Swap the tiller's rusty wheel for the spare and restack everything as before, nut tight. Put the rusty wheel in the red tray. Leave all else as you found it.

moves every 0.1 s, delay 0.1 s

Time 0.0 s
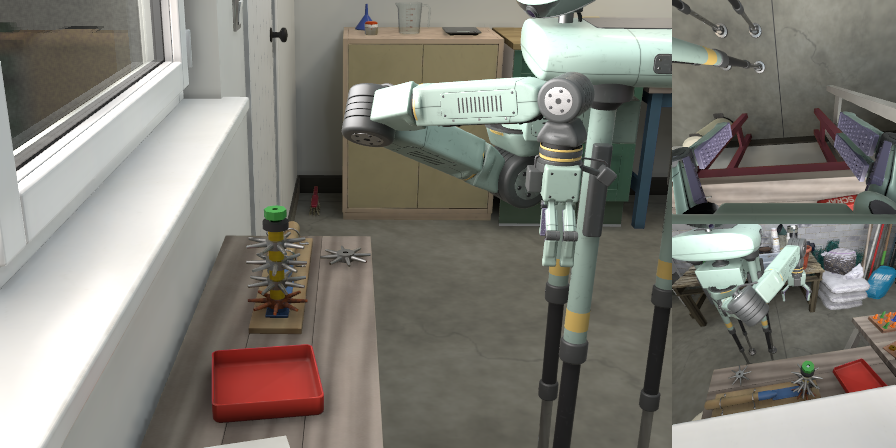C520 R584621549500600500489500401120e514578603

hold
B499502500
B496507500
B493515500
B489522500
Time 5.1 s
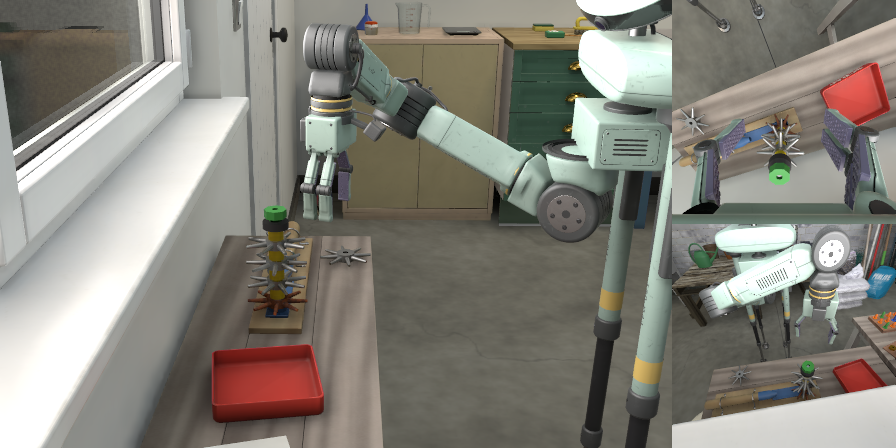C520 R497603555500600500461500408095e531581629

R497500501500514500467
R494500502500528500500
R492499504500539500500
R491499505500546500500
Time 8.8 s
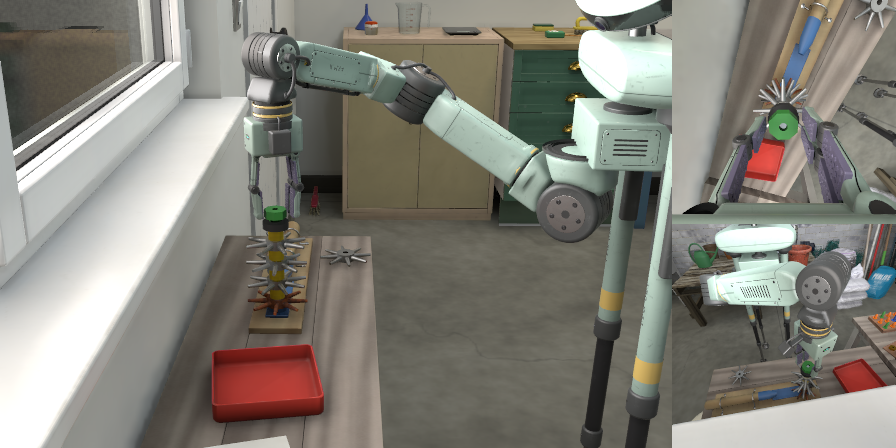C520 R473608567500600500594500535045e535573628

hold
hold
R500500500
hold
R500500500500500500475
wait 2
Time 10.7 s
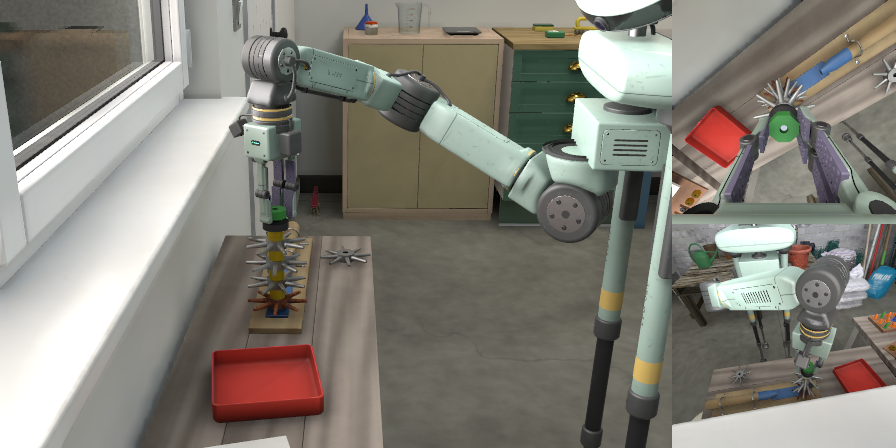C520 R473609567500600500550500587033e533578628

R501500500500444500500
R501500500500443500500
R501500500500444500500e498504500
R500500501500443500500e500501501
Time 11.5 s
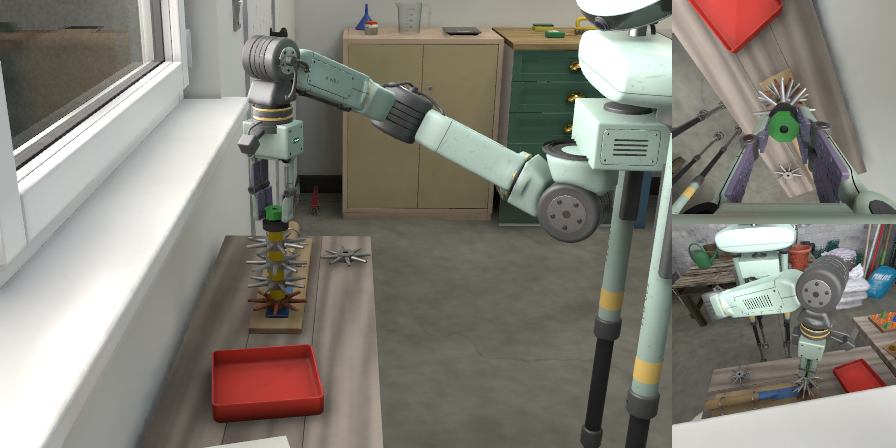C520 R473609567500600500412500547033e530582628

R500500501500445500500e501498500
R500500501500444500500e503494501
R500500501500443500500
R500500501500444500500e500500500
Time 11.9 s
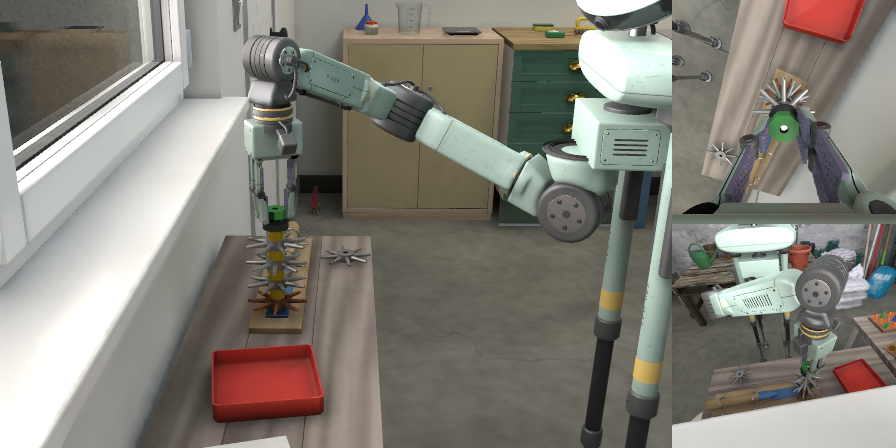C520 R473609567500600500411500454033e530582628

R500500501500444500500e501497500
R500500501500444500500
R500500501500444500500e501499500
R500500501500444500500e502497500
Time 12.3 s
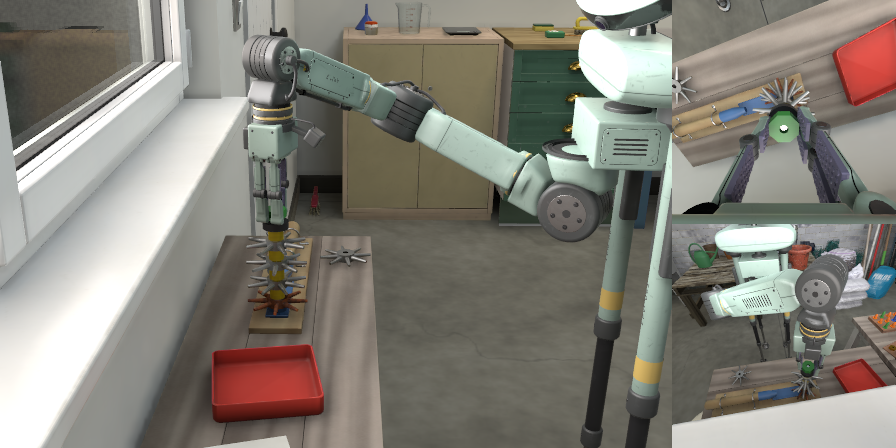C520 R473609567500600500476500403033e530583628

R500500501500451500500
R500500500500461500500
R500500500500477500500
hold
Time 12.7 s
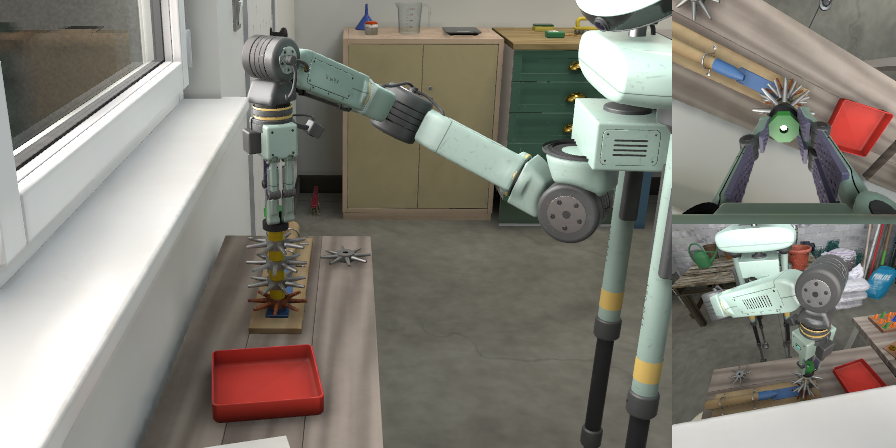C520 R473609567500600500541500409033e530583628

hold
R500500500500500500500
R500500500500500500511
hold
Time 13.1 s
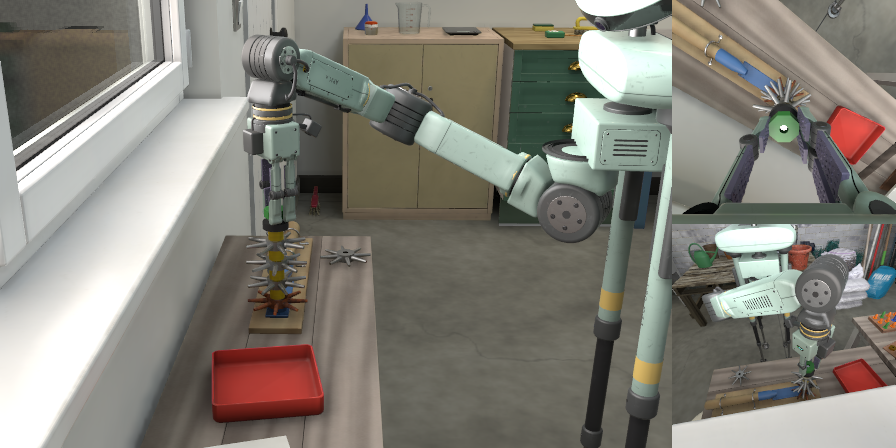C520 R473609567500600500553500415033e529584628

hold
hold
R500500500500503500500
R500500500500520500500
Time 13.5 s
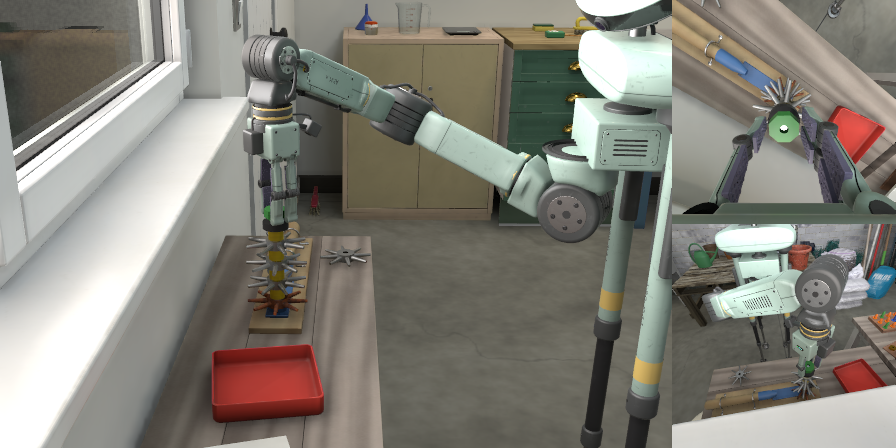C520 R473609567500600500552500415044e529584628

R500500500500539500500
R500500500500550500500
R500500500500555500500
R499500500500558500500
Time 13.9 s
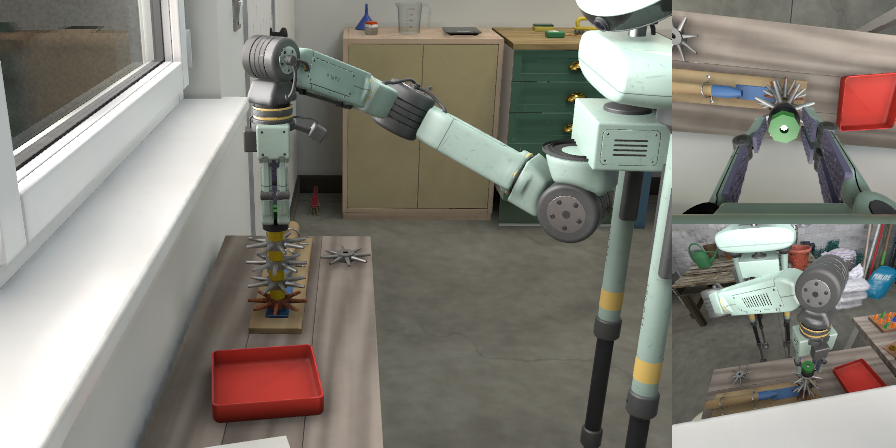C520 R473609567500600500495500400044e531581628

R500499500500558500500
R500500501500558500500
R500500501500557500500e508485500
R500500500500559500500
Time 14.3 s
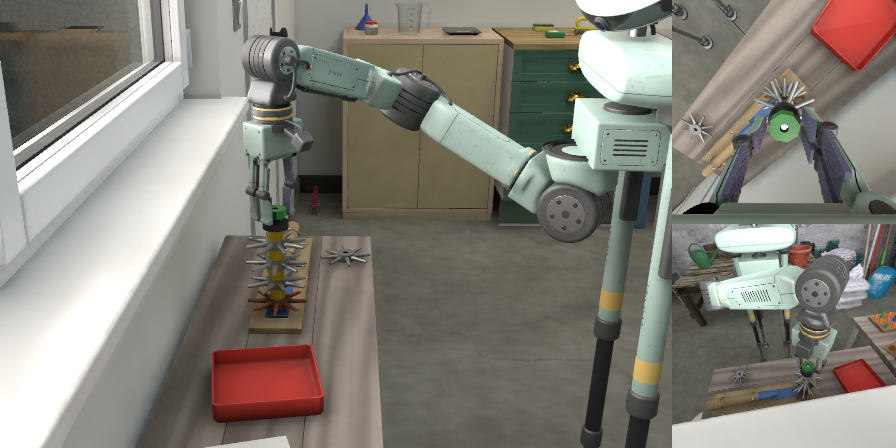C520 R473609567500600500420500440044e533576628

R500499499500559500500e503495500
R500500500500558500500
R500501500500557500500e499503501
R500500500500558500500
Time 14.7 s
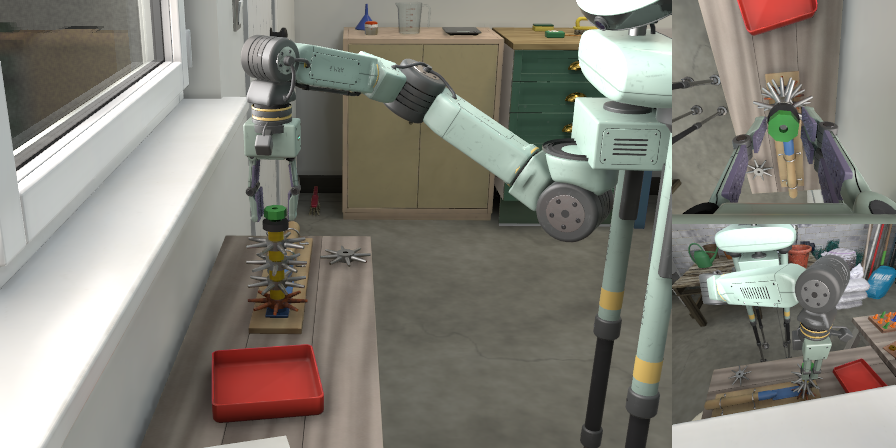C520 R473609567500600500403500524044e535572628

R500500500500557500500e500501501
R500499500500558500500e500501501
R500500500500558500500e499502500
R500500500500558500500e500501500
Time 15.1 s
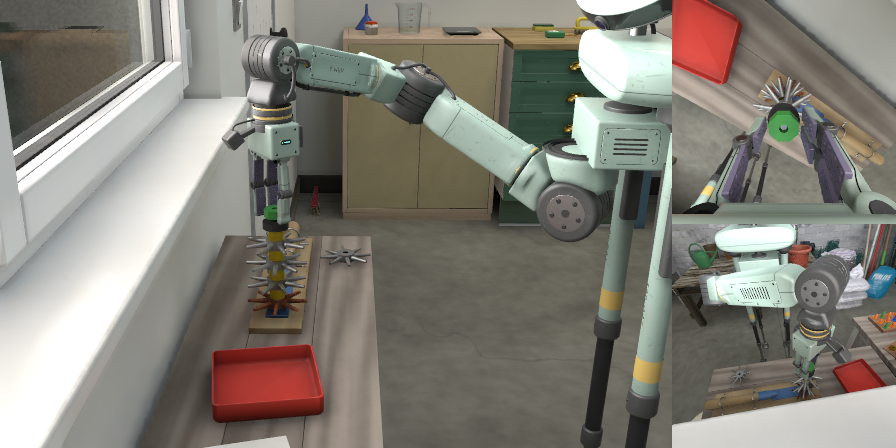C520 R473609567500600500447500585044e535573628

R500500500500558500500e501498500
R500500500500559500500e500500500
R500500500500559500500
R500501500500559500500e500501500
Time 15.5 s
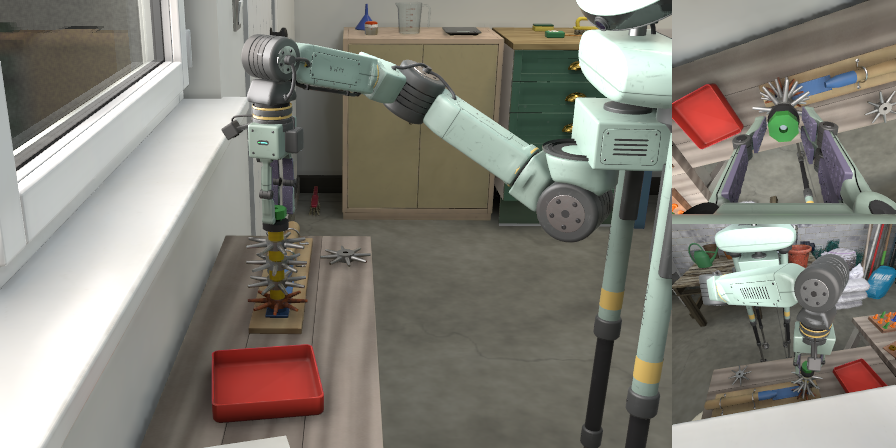C520 R473609567500600500531500595044e535573628

R500499500500559500500e500500500
R500500500500558500500e498503500
R500500500500556500500
R500501500500551500500e503494499
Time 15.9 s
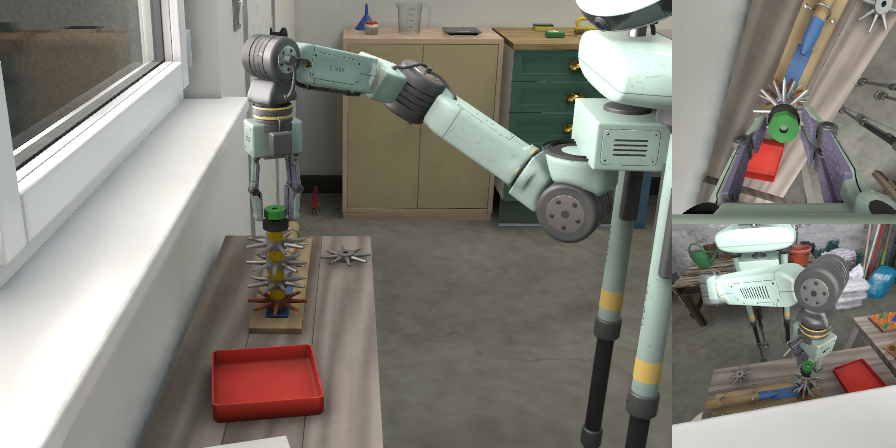C520 R473609567500600500596500527044e535573628

R500500500500541500500
R500500500500524500500
hold
hold
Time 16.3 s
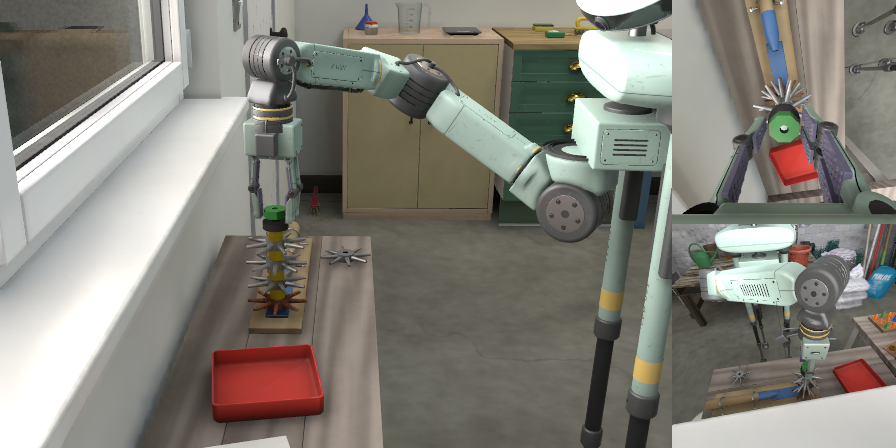C520 R473609567500600500597500477044e537570627

hold
R500500500500499500483
R500500500500495500500
R500500500500478500500
R500500500500461500500
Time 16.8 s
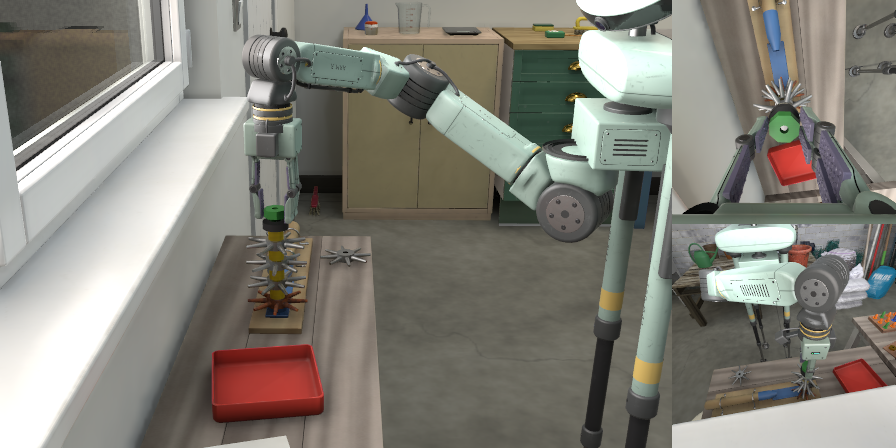C520 R473609567500600500598500481040e537570628

R500500500500450500500
R500500500500444500500
R500500500500442500500
R500500500500442500504
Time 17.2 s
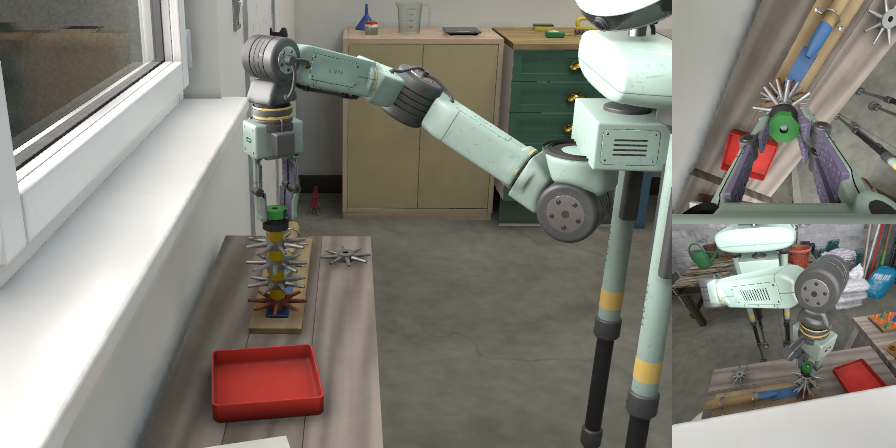C520 R473609567500600500581500558034e534575628

R500500500500443500500
R500500500500442500500
R500500500500442500500
R500500500500442500500
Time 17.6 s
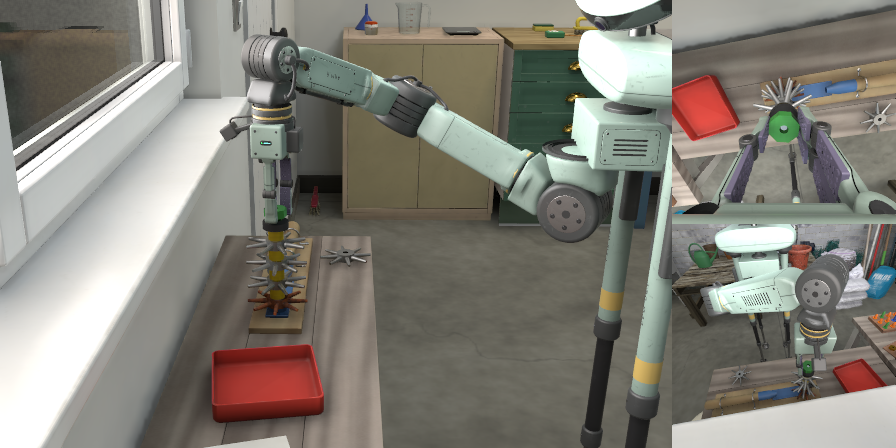C520 R473609567500600500508500600034e531580628

R500500500500443500500e499503500
R500500501500442500500
R500500501500442500500e499503501
R500500501500441500500e502497501
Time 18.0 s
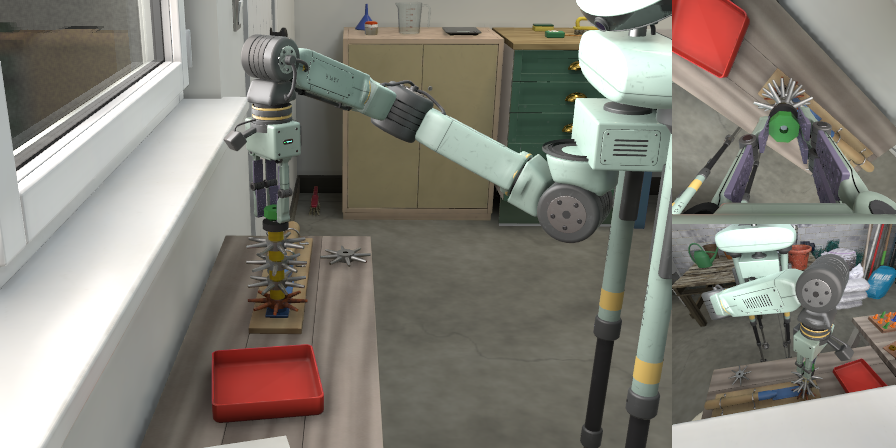C520 R473609567500600500429500570034e530582628

R500500501500443500500
R500500501500442500500
R500500501500442500500e501498501
R500500501500443500500
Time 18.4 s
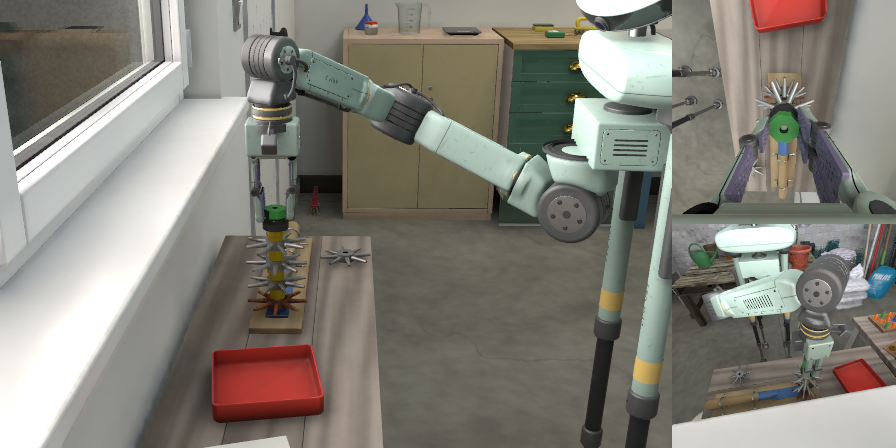C520 R473609567500600500400500490034e530583628

R500500501500443500500e500502501
R500500501500442500500e503495501
R500500501500443500500
R500500501500442500500e499502500
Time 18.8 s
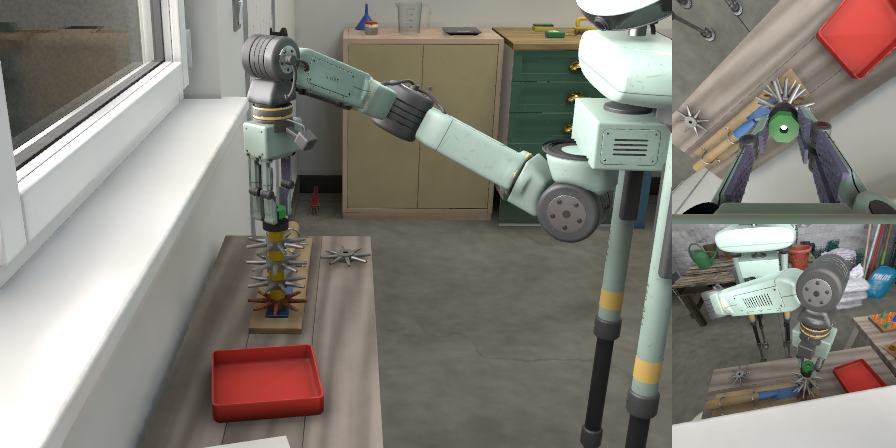C520 R473609567500600500434500424034e530582628

R499500501500443500500e501498500
R499500501500445500500
R499500501500450500500
R499500500500460500500
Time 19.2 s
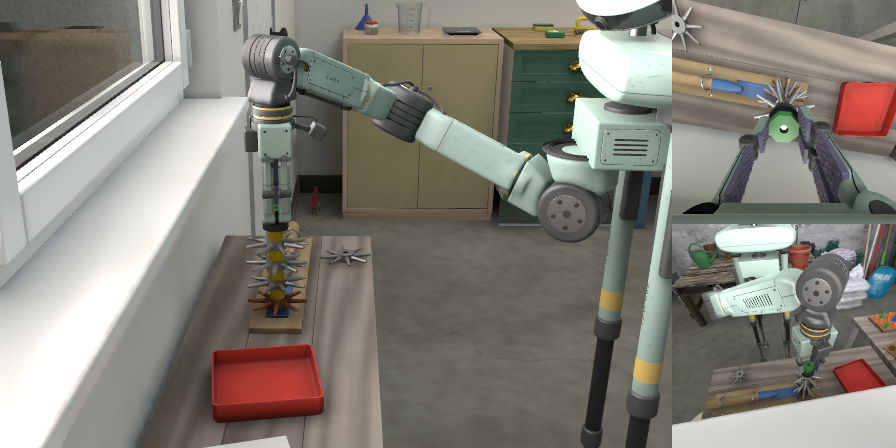C520 R473609567500600500524500403034e530582628

R499500500500477500500
hold
R499500500500499500500
hold
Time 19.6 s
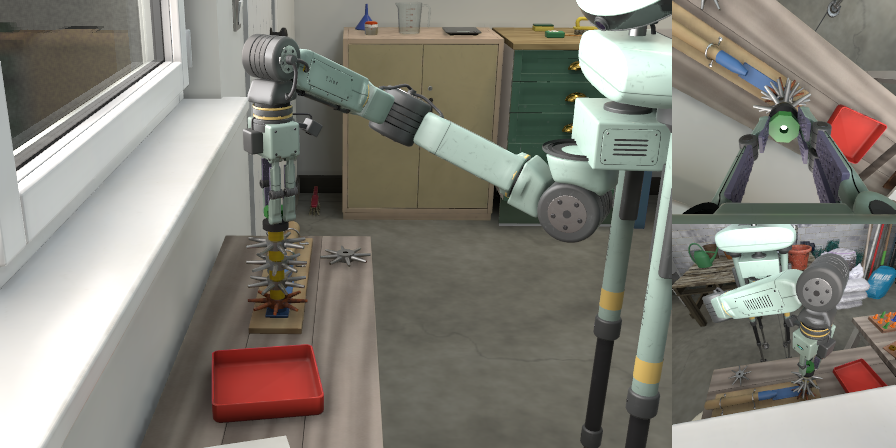C520 R473609567500600500551500414034e529584628

R499500500500500500510
hold
R500500500
hold
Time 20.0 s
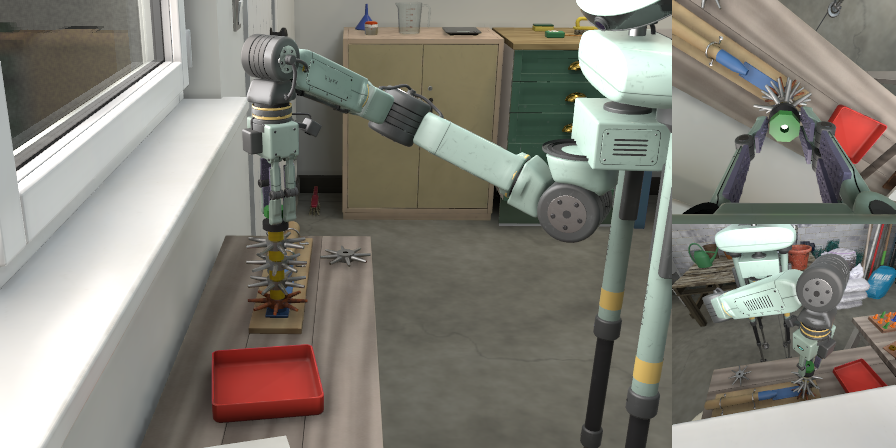C520 R473609567500600500552500414044e529584628

R500500500499504500500
R500500500499519500500
R500500500500536500500
R500500500500547500500
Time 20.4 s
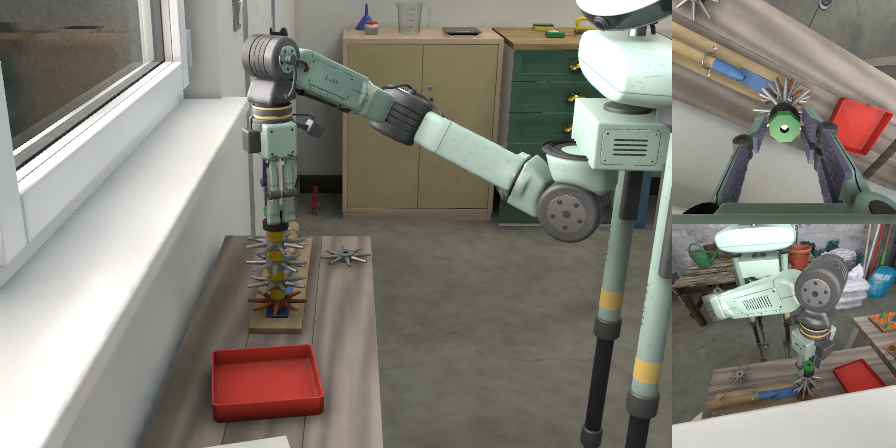C520 R473609567500600500534500406044e529584628

R500500500500553500500
R500500500500555500500
R500500500500555500500
R500500500500555500500e508486500
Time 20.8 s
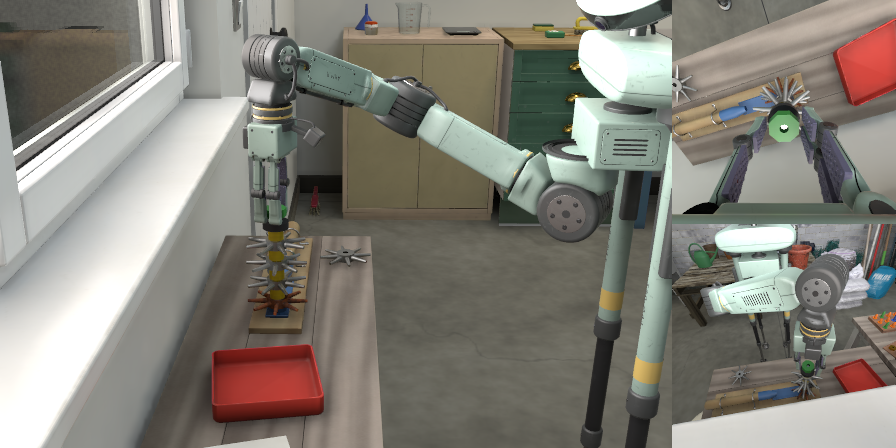C520 R473609567500600500457500410044e531580628

R500500500500555500500
R500499500500554500500
R500500500500555500500
R500500500499555500500e502497501
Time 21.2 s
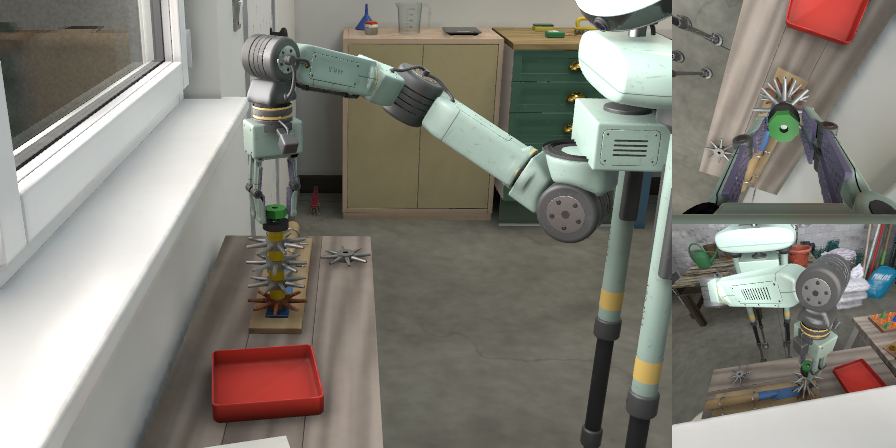C520 R473609567500600500408500461044e534574628

R500499500499555500500
R500500501500554500500e500500501
R500500500500555500500e499502501
R500501499500554500500e500500500
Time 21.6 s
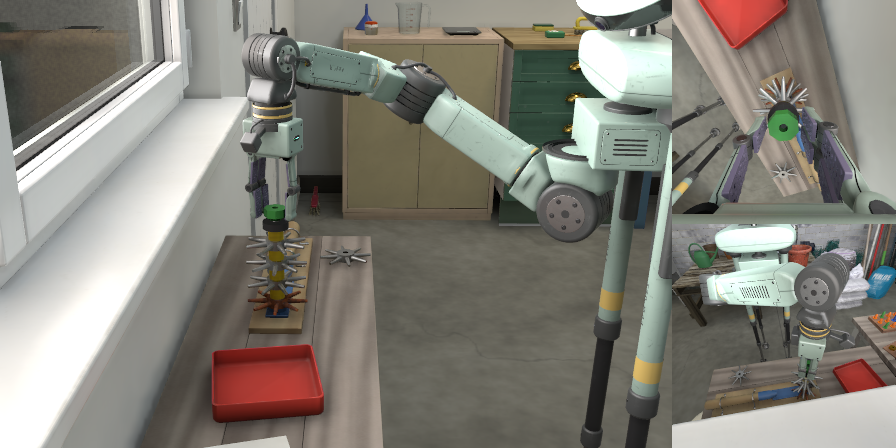C520 R473608567500600500414500551044e535573628

R500500500500554500500e499501500
R501499500500554500500
R500500500500554500500e499501500
R500500500500555500500
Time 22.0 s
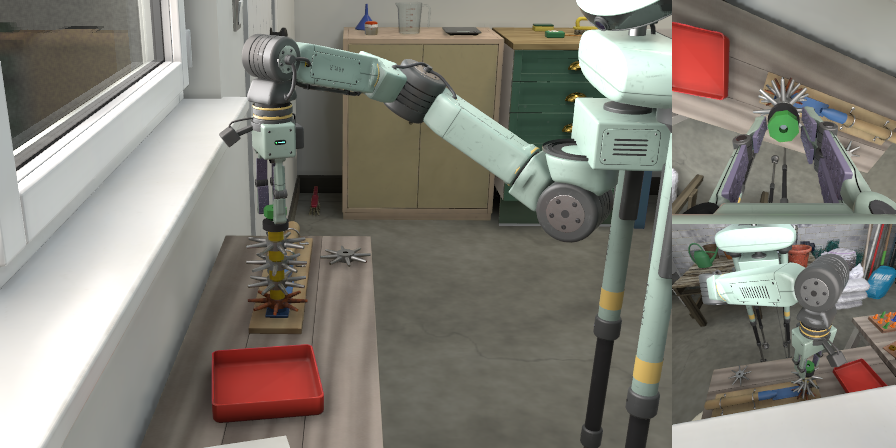C520 R473609567500600500468500595044e535572628

R500501500500554500500e499501500
R500499500500556500500e499502500
R500500500500555500500e500500499
R500500500500553500500e500501500
